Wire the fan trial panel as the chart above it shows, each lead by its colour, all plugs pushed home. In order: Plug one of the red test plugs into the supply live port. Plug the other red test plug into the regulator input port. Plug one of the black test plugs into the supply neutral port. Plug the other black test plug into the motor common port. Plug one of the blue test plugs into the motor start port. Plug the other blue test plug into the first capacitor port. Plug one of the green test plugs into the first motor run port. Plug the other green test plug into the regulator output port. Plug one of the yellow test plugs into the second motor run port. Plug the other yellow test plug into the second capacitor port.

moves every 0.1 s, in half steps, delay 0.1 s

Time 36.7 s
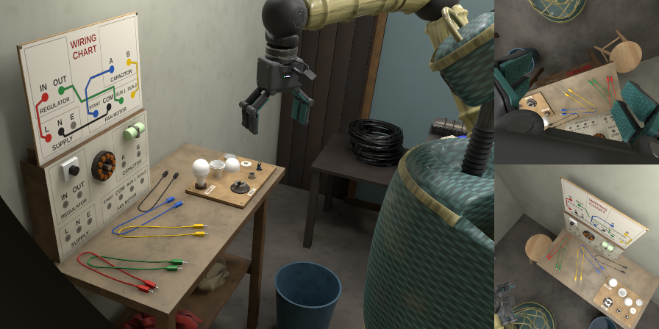C529 R517605492500600500412500453112e614547564

hold
B500500504
B500500514
B500500529
R498500498 B500500543
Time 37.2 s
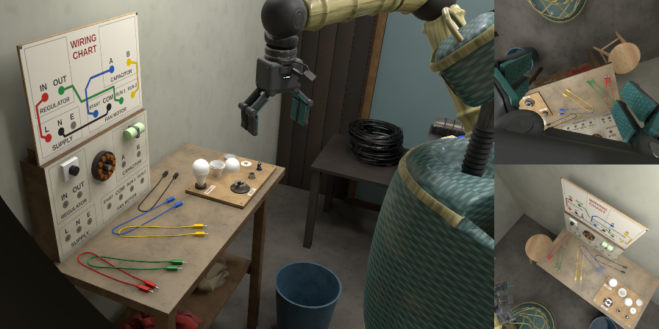C529 R516605489500600500413499450112e612547564

B500500554
R498500498 B500500562
R498500498 B500500569
B500500572
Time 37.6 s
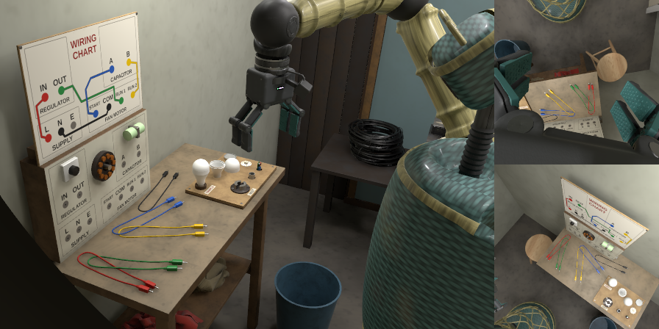C529 R511605471500600500423500436112e594547561

B500500571
B500500569
B500500564
B500500555
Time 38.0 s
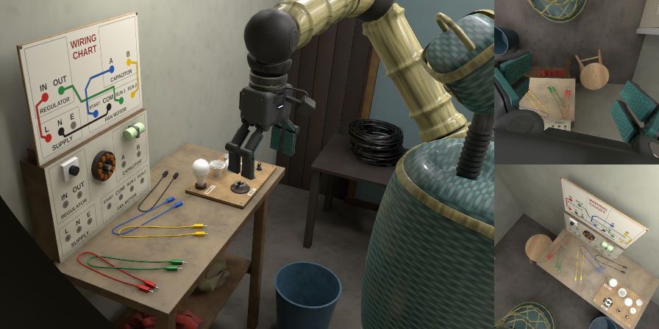C529 R509605447500600500438500421112e571547553

B500500543
B500500530
R502500502 B500500516
R501500504
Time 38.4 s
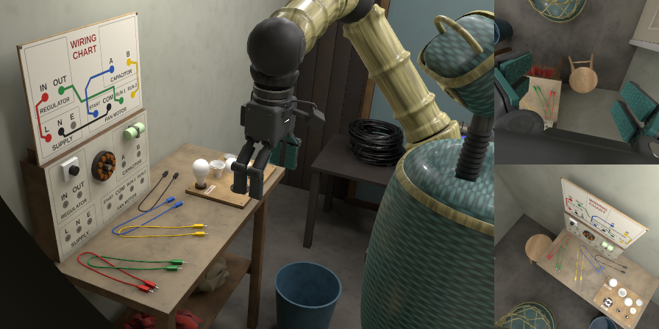C529 R510605434500600500448500414112e558547545

hold
hold
hold
hold
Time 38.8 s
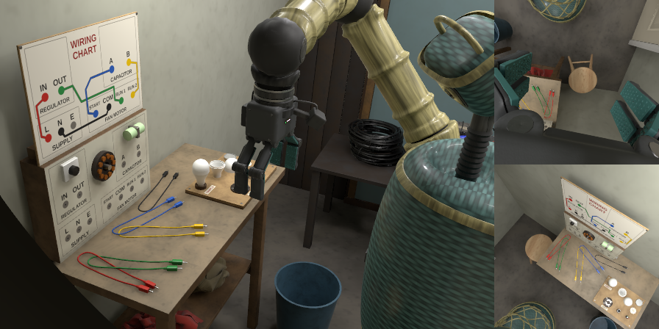C529 R510605434500600500448500414112e557548545

R485510505492508509500
R467520514482520519500
R451530521474530528500
R438540524469536535500
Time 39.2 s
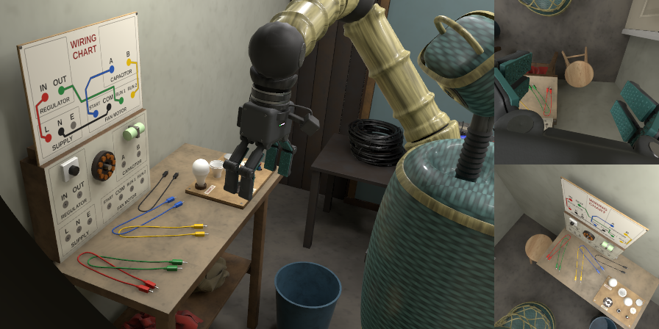C529 R505609436490599492441487421112e559548549

R434544526468540539500
R433546528472544539500e559472522
R435546530475546534500e560460494
R437548532476546530500
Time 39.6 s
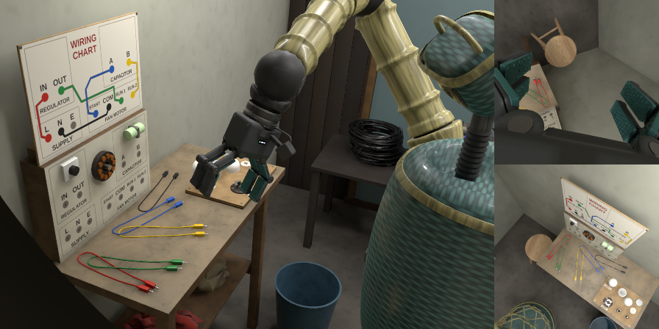C529 R491619442459589479428455448112e568545558

R435550538477546522500
R440550543479544514500
R444550546480542508500
R448550547480542506500
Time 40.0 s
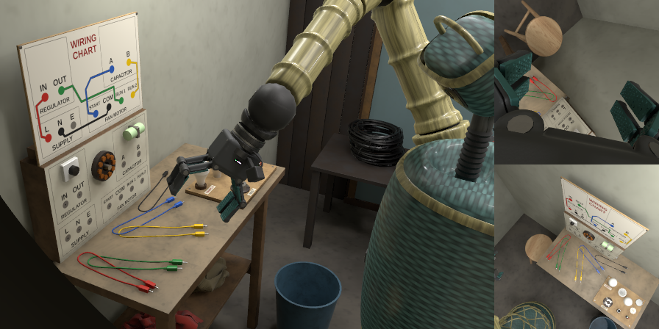C529 R477630450441579482423438483112e576538551

R449550551479542504500e499482453
R449550551479540502500e492490460
R451550553479540502500
R452550556479540502500
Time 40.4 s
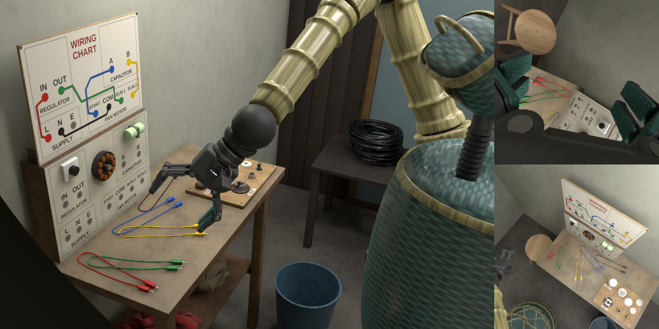C529 R466641461435575489424437516112e575535543

R454548556479538502500
R453550560479538504500
R451552564478538506500
R450554566478538508500
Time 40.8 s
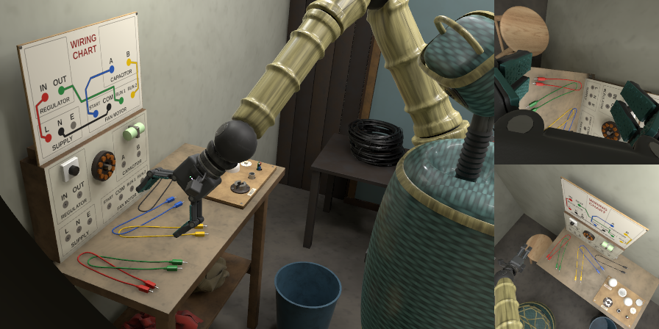C529 R456652474432573496435441547112e569538540

R452556570478538508500
R453556572480536508500
R452558576480536510500
R452558576480536510460
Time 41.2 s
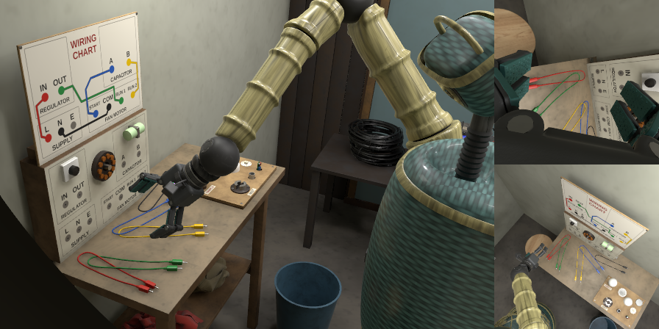C529 R445664490428569504455448572112e558548549

R454558581478536508460
R456556579476536508460
R460554578475542505460
R464552579471548504476
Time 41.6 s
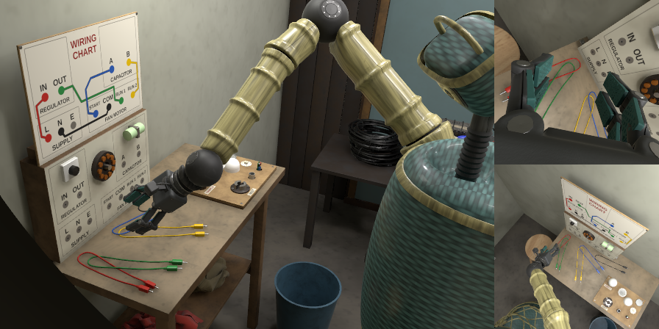C529 R435677507426566513481461590063e549564563

R469550575469550504500
R473548574469552504500
R479542567471550504500
R482536558473546505500
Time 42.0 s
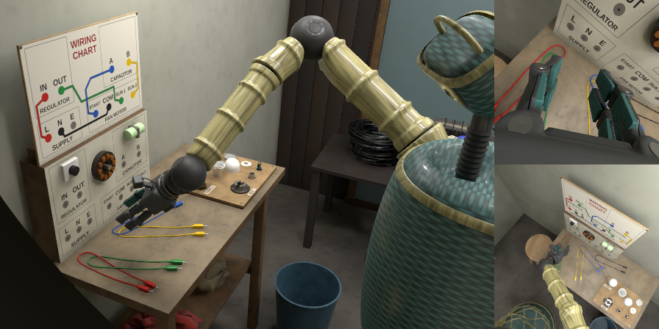C529 R428688524432569524518484597050e543579574

R487530544476536506500
R492520531485524505500
R497510516493512503500
R499502504
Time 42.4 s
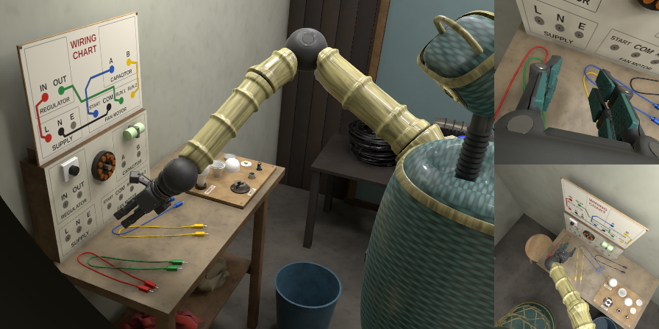C529 R425693533436571529541500591050e541588580

hold
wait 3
R500498498
R501498496
hold
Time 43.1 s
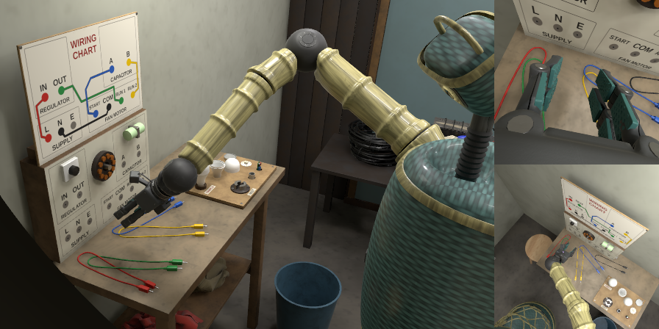C529 R425693533436571529541500591050e541589581

hold
hold
R508500481493490493500
R518500461487480483500
R528498442480470476500
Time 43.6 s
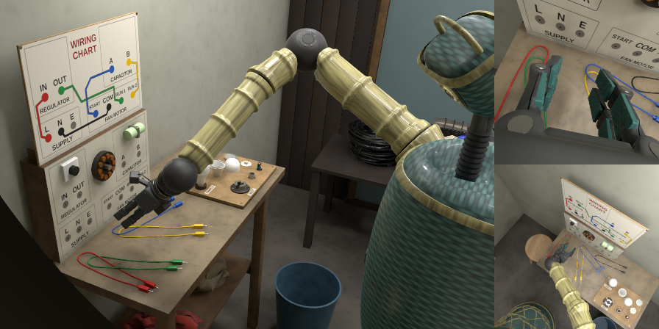C529 R426694531437573526539501592050e542589581

R531498427478460469500
R530498422480454466500
R528500420483450464500e493548527
R525504423488444467500
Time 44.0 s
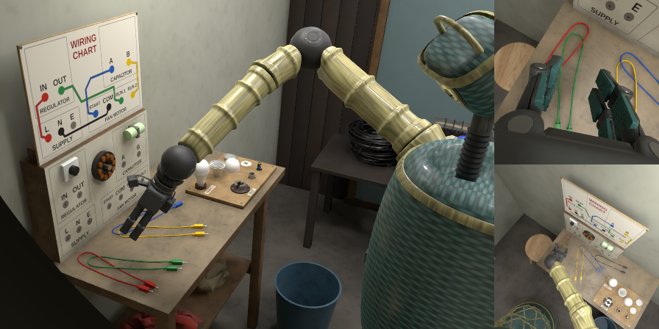C529 R432693517451587499513508599050e544589584

R522506429492440470500
R519506432497434473500
R517508436500430478500
R513510445503428482500
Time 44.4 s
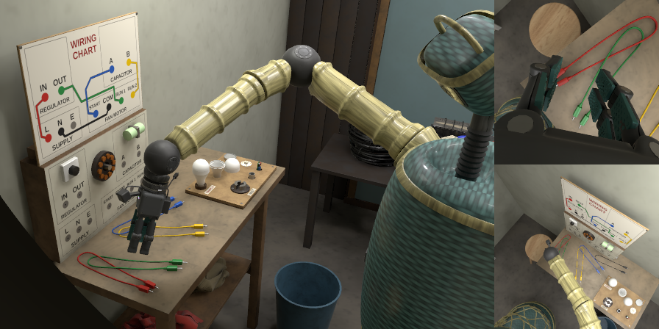C529 R438694501477595478471515595050e538604587

R511510453507428487500
R508508461507428493500
R507508467506428499500
R507510477504428503500
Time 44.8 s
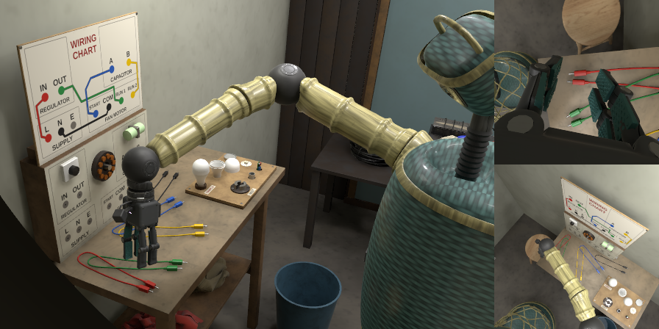C529 R440696490500597477427516567050e529615581

R505510487501428504500
R502510492499428506500
R499510496496428507500
R500512498495428507500
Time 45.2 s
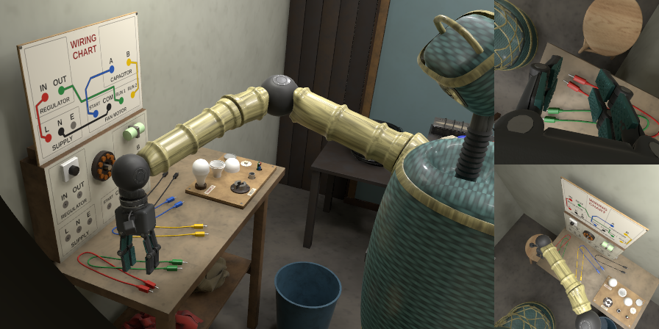C529 R441698487508598481403512519050e525622577

R501514504495430507500
R501514506495430507500
R501514506495430507500
R501520506493428505500
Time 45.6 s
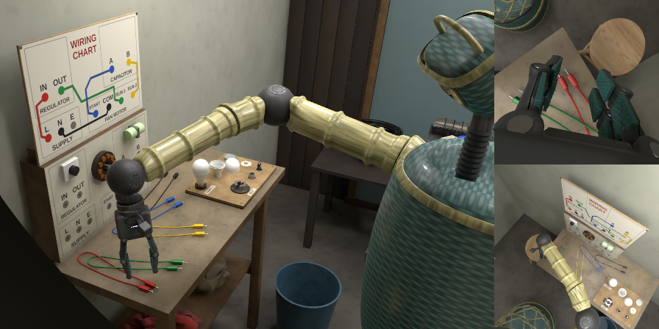C529 R441701487513598482407506465050e523629576

R500522508493428503500
R500528510495432503500
R502534511497438504500
R505536507499452504500
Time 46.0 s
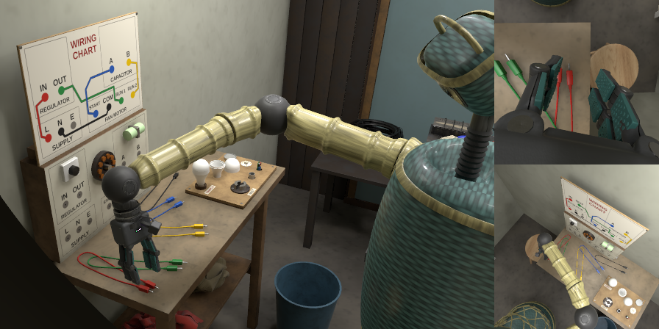C529 R441706489518597486438501422050e521635575

R505534503501468504500
R504522501502482502500
hold
hold
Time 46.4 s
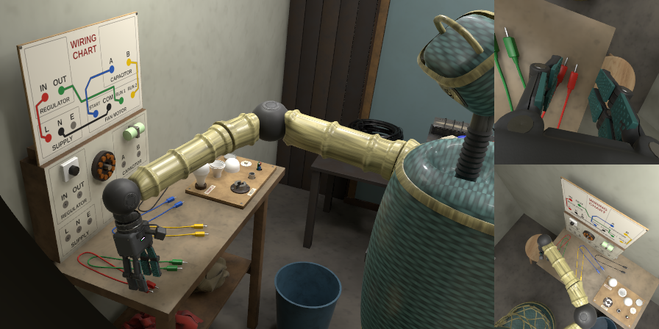C529 R442713490519598491461500408050e520639574

R522500492502502500468
R544502482
R555510478500502500500
R553518480
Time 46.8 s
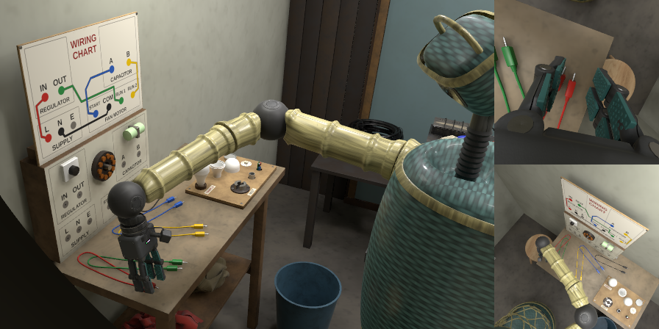C529 R447714488519598492461500408031e521638575

R536526485
R516526493
R498518502
R484506507
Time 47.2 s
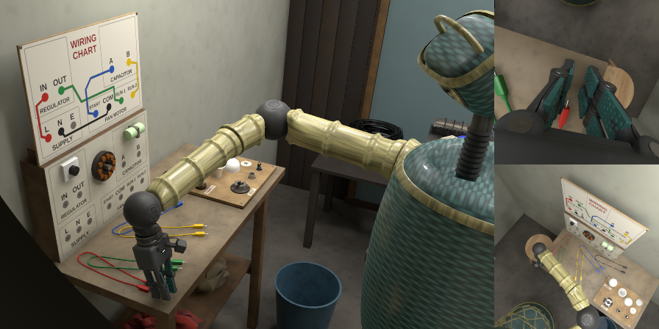C529 R454718485519598492460500408018e523640578

R473500511
R467500514
R462500515
R464498515
